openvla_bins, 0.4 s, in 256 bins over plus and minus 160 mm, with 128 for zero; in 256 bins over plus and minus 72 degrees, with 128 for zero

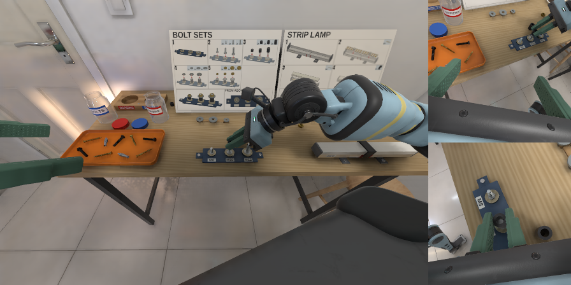R 51 0 432, -63 41 65, 20 -73 66, 18. L -230 5 203, 45 -3 89, 82 40 -40, 110. Base. Head -20 48. Camera 1179, 0 -67 -74

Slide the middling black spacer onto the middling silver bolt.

128 131 132 128 128 128 33 128 128 128 128 128 128 255 128 128 128 128 128
